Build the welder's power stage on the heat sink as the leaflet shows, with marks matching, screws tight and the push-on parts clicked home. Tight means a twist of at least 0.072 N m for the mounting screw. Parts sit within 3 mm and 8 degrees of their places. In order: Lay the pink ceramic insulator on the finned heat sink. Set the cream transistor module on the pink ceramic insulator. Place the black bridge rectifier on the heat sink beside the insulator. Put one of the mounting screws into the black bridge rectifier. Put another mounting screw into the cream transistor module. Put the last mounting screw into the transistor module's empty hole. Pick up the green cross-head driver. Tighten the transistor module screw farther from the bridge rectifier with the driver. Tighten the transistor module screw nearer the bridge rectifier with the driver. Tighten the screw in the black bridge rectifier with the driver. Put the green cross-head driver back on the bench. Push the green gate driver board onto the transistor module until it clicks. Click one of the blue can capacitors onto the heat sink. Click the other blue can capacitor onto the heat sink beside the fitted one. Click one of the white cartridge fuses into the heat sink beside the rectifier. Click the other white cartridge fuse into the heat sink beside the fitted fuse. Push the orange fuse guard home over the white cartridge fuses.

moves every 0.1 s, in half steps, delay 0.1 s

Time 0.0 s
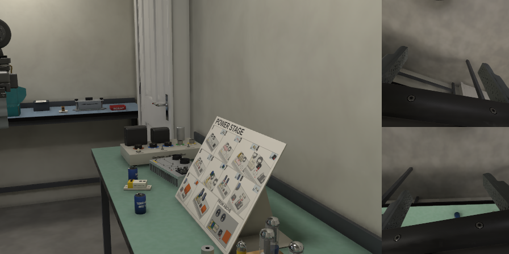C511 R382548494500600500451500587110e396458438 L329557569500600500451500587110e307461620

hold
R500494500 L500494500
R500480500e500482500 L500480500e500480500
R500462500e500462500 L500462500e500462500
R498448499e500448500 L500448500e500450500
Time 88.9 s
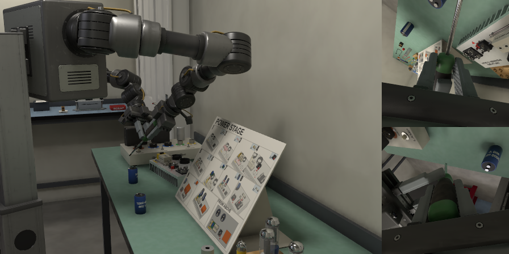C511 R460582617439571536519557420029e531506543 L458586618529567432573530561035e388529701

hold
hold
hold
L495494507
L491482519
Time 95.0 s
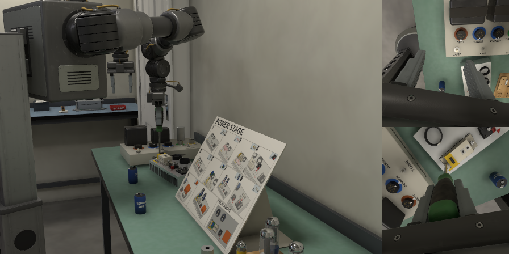C511 R469577642500600500485500401029e497484594 L427549679500600500600500508060e376458705

R501506499500624500500e499506501
R501506499500624500500e500506500
R501506499500624500500e500500500
R501506499500626500500e500504500
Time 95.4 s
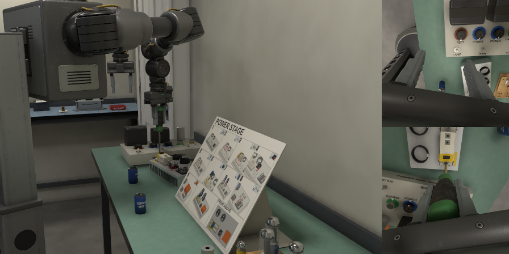C511 R469577642500600500417500444029e497484594 L427549679500600500600500508060e376459705

R501506499500626500500e500500500
R500506497500626500500e506510497
R500506497500600500500
R501506499500556500500
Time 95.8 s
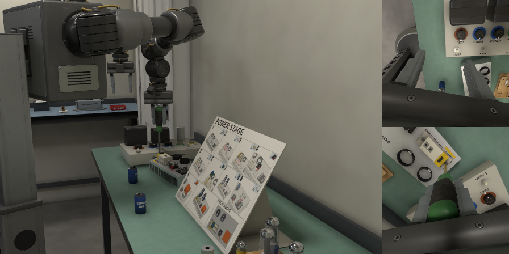C511 R469577642500600500401500513029e497484594 L427549679500600500600500508060e376458705

R501506499500520500500
hold
hold
R501498501500480500500
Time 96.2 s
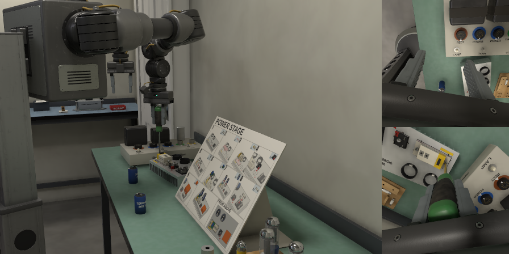C511 R469577642500600500407500537029e498486593 L427549679500600500600500508060e376458705

R501492501500456500500e496478501
R501490501500422500500e490466504
R500492500501396499500
R500496500500380500500
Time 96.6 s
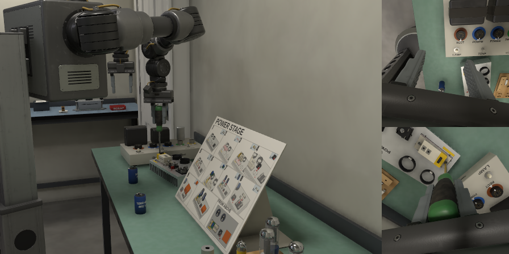C511 R469576642500600500400500503029e497481594 L427549679500600500600500508060e376458705

R500498500500376500500
R500500500499374499500e480464507
R500500503500374500500
R499500501500374500500
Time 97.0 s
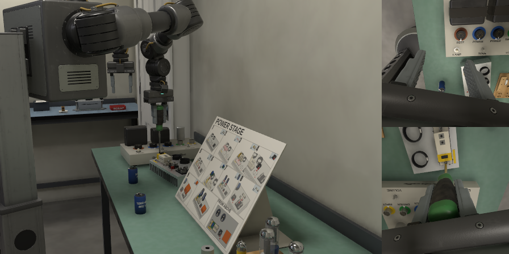C511 R469576642500600500430500429029e494475595 L427549679500600500600500508060e376458705

R499498501500374500500e490484504
R499498499501374499500
R499500499500374500500e499500501
R499500499500374500500e500502500
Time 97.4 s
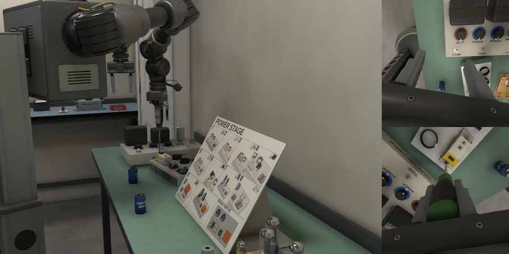C511 R469575642500600500506500400029e492472595 L427549679500600500600500508060e376458705

R499500501500374500500e499502501
R500498500500374500500e499500501
R499498499500376500500e499498501
R497500497500374500500e500500500
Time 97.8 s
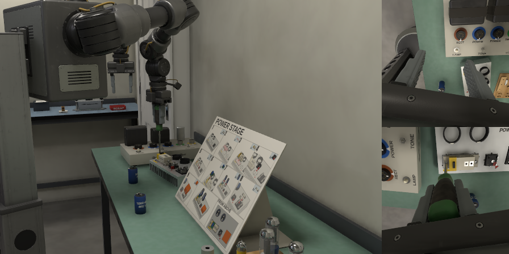C511 R468575642500600500578500437029e492472596 L427549679500600500600500508060e376458705

R497500497501374499500e500500500
R499500499500374500500e500500500
R500498500500376500500e501500499
R501500499500374500500e500500500
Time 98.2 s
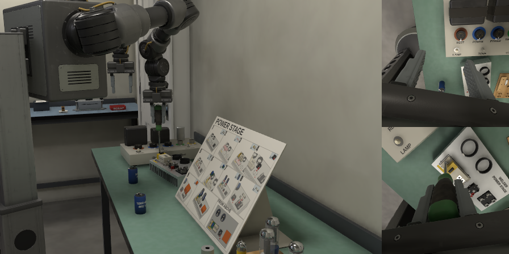C511 R468575642500600500599500516029e492472596 L427549679500600500600500508060e376458705

R500500497500374500500e501498499
R500498497500374500500e501498499
R500500497500378500500e500500500
R501506499500400500500
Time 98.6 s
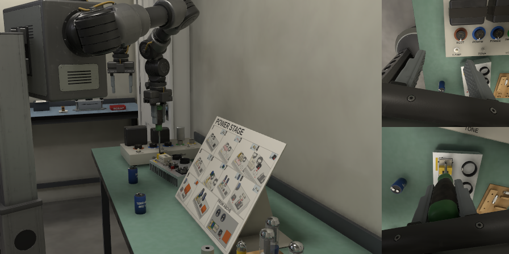C511 R468575642500600500555500584029e492472595 L427549679500600500600500508060e376458705

R501510499500438500500e506516500
R500510500500508500500e514532498
R500508500500574500500e514536498
R500506500500614500500e517538495
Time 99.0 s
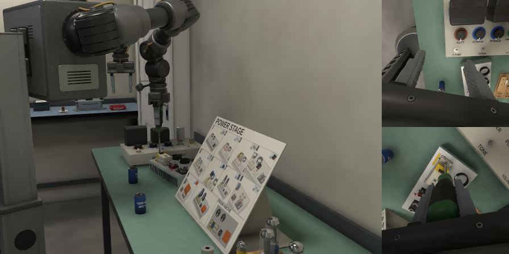C511 R468577642501600500533500595029e494476595 L427549679500600500600500508060e376458705

R500506500501624501500
R501506501501626501500e513534496
R501506501501626501500
R501506501500626500500e509528498
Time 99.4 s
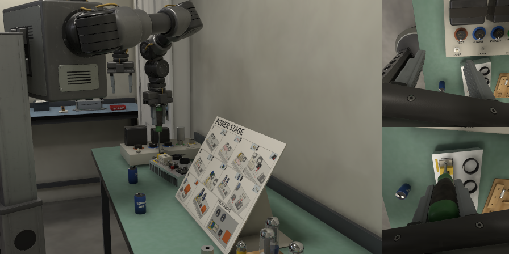C511 R468577642500600500586500552029e496480595 L427549679500600500600500508060e376458705

R501506501500626500500e504522499
R501506501500628500500e504514499
R501506501500628500500e500508500
R501506501500626500500e504504499
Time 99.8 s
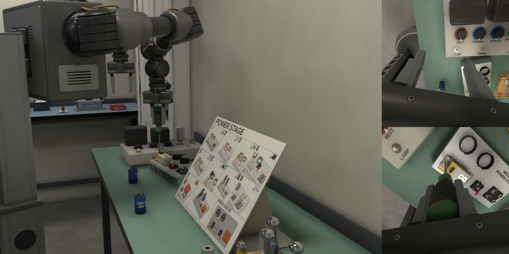C511 R468577642500600500596500472029e497484594 L427549679500600500600500508060e376458705

R503506500500626500500e500504500
R503506500501626499500e500502500
R503506500500628500500e501498499
R503506500500626500500e500502500
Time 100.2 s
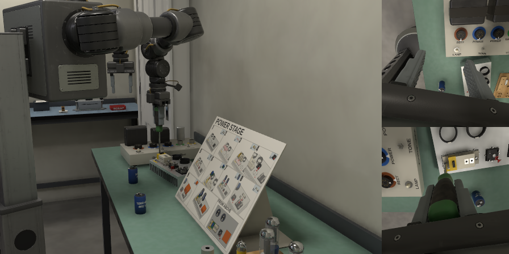C511 R468577642500600500536500407029e497484594 L427549679500600500600500508060e376458705

R503506500500626500500e500502500
R501506499501626499500e506510497
R501506499501628499500e506506497
R501506499500628500500e500504500
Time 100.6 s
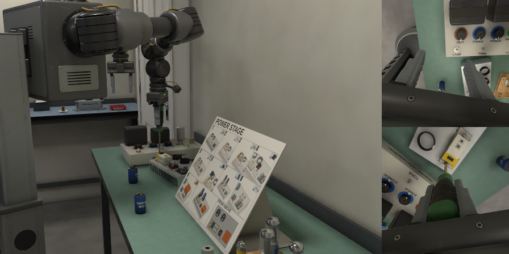C511 R469577642500600500456500410029e497484594 L427549679500600500600500508060e376458705

R501506499500628500500e500500500
R501506499500626500500e500504500
R501506499500626500500e500500500
R501506499500628500500
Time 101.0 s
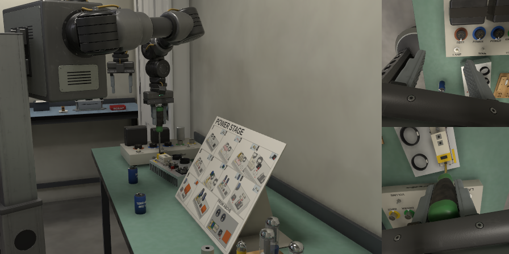C511 R469577642500600500408500461029e497484594 L427549679500600500600500508060e376458705

R500506497500620500500e506518497
R500506497500582500500
R501506499
R500506500500510500500
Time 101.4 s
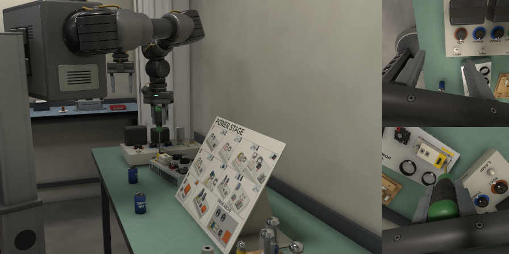C511 R469577642500600500406500535029e498486593 L427549679500600500600500508060e376458705

hold
hold
R500498500500482500500
R501492501500458500500
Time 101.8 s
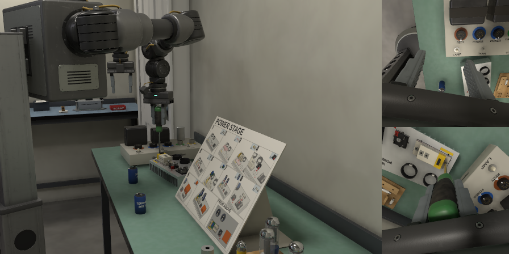C511 R469577642500600500407500536029e498486594 L427549679500600500600500508060e376458705

R501490501500422500500
R501492501500396500500e490466504
R499498499500380500500e490466504
R499498501500376500500
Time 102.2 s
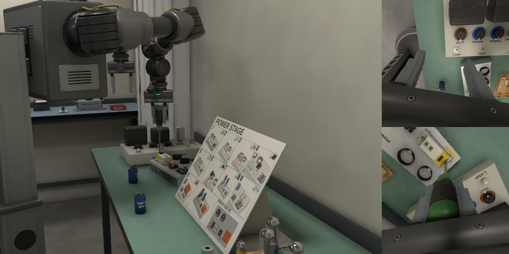C511 R469576642500600500401500483029e497481594 L427549679500600500600500508060e376458705

R499498501500374500500e486468505
R500500503500374500500
R500500500500374500500e483466505
R499498499500374500500
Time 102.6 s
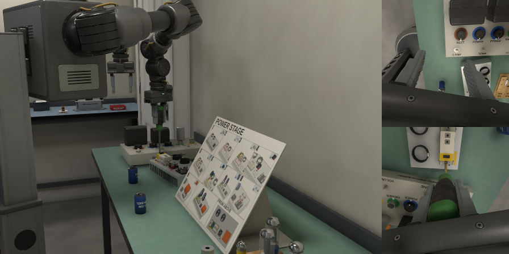C511 R469576643500600500446500416029e494475595 L427549679500600500600500508060e376458705

R499498499501374499500e486478505
R499498501501374499500e494494503
R497500500500374500500e499500501
R499500499500374500500e499502501
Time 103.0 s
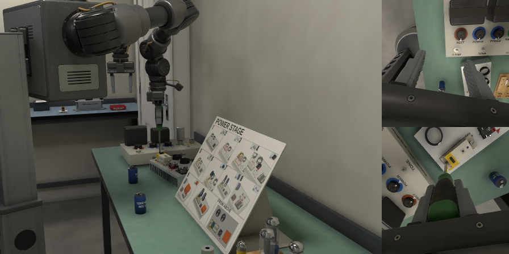C511 R468575643500600500527500404029e492472596 L427549679500600500600500508060e376458705

R499500499500374500500e499500501
R499500499500374500500e500500500
R499498499500374500500e500500500
R497500497500374500500e501500499
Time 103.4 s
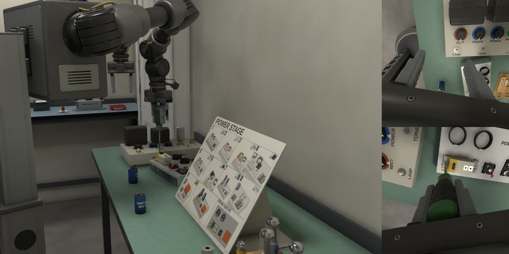C511 R468575642500600500584500446029e492472596 L427549679500600500600500508060e376458705

R499498499500374500500e501500499
R500500497500374500500e500498500
R501500499500374500500e500498500
R500500497500374500500e501498499
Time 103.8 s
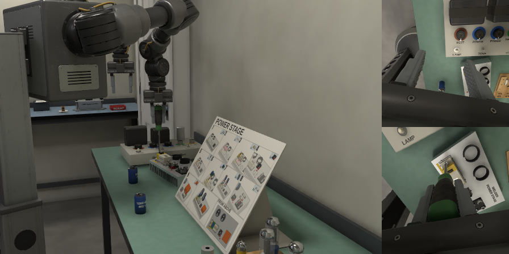C511 R468576642500600500594500535029e492472596 L427549679500600500600500508060e376458705

R501498499500374500500e500500500
R501500499500378500500e501500499
R501504499500400500500e499502501
R501510499500438500500
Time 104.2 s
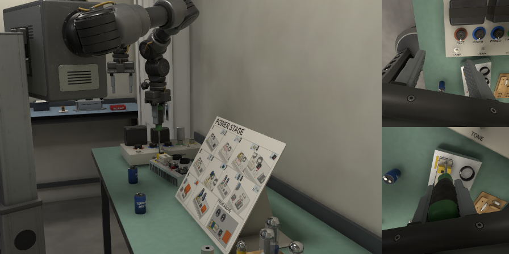C511 R468576642500600500538500592029e492472595 L427549679500600500600500508060e376458705

R499510499500508500500
R500508500500574500500
R499506501500614500500
R500506500501624501500
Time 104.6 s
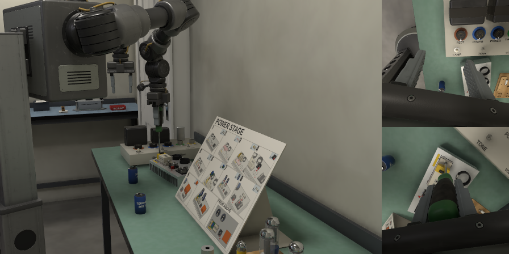C511 R468577642501600500550500587029e493476595 L427549679500600500600500508060e376458705

R500506500501626501500
R501506501501628501500
R500506503500628500500e507526499
R500506503500626500500
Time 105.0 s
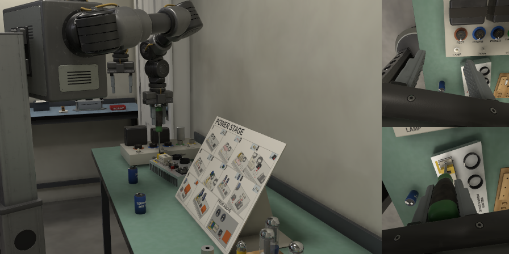C511 R468577642500600500597500523029e496481595 L427549679500600500600500508060e376458705

R501506501501626501500
R501506501501626501500e506520497
R501506501501628501500e506510497
R501506501501626501500e501498499
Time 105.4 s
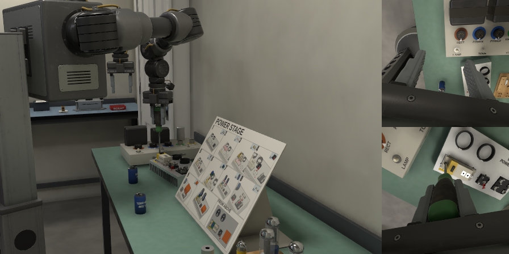C511 R468577642500600500583499444029e497484594 L427549679500600500600500508060e376458705

R501506501500626500500
R501506501500626500500e500502500
R501506501500626500500e500498500
R503506500503628500500e501500499
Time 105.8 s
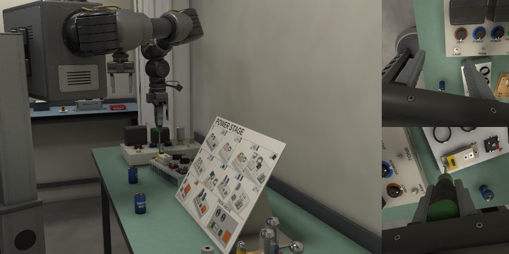C511 R468577642500600499516499401029e497484594 L427549679500600500600500508060e376458705

R501506499503626500500e501504499
R503506500501626501500e507508496
R503506500501626501500e501500499
R503506500500626500500
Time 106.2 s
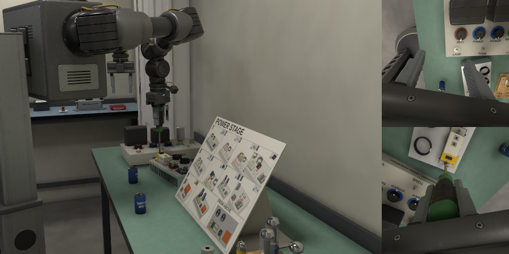C511 R469577642500600500438500421029e497484594 L427549679500600500600500508060e376458705

R501506499500626500500e501500499
R501506499500626500500
R501506499500628500500e500502500
R500506497501620499500e500504500
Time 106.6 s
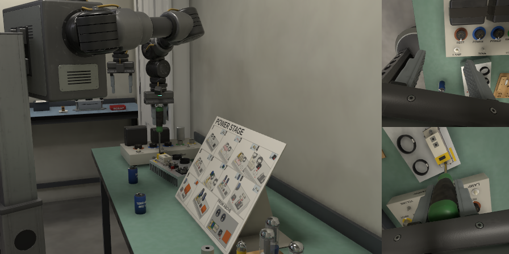C511 R469577642500600500400500491029e497485594 L427549679500600500600500508060e376458705

R501506499501582499500
R501506499500538500500
hold
hold
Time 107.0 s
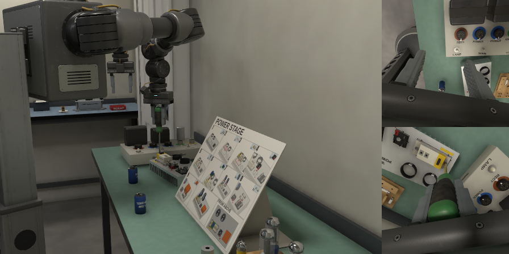C511 R469577642500600500407500537029e498485594 L427549679500600500600500508060e376458705

hold
R500498500501482499500
R500492500501458499500
R500490500500422500500
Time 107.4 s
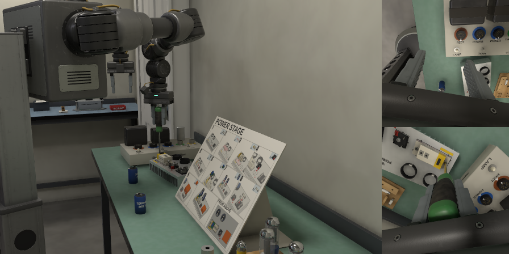C511 R469577642500600500405500530029e498484594 L427549679500600500600500508060e376458705

R500492503500396500500
R499498501499380499500e483464508
R499500501500376500500
R500498500500376500500
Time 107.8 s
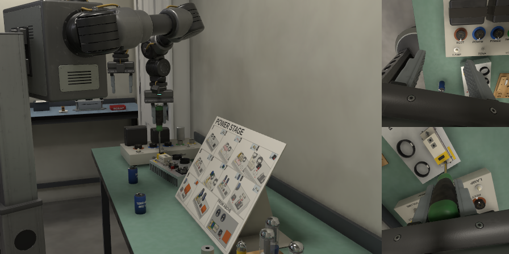C511 R469576642500600500407500463029e495478595 L427549679500600500600500508060e376458705

R500498500500374500500
R500500500500374500500e477464507
R500500500500374500500e486478505
R499498499501374499500e496492501
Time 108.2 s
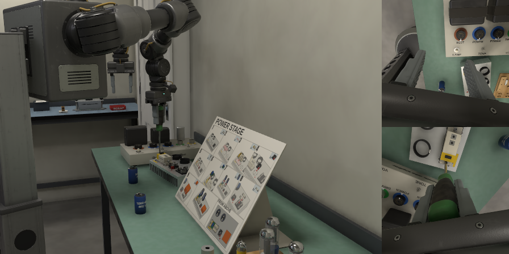C511 R469576642500600500465500406029e492472596 L427549679500600500600500508060e376458705

R496498498500374500500e499500501
R499500499500374500500e499502501
R500500500500374500500e499500501
R499500499500374500500e500500500
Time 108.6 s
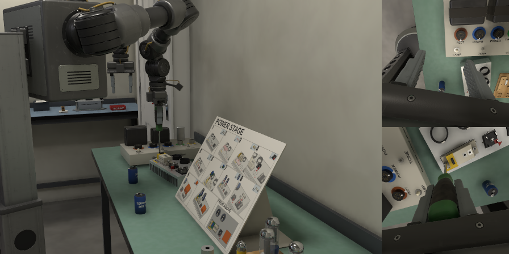C511 R468576642500600500546500411029e492472596 L427549679500600500600500508060e376458705

R499498499500374500500e500500500
R499498499500374500500e500500500
R499498499500374500500e500500500
R499500499500374500500e500498500
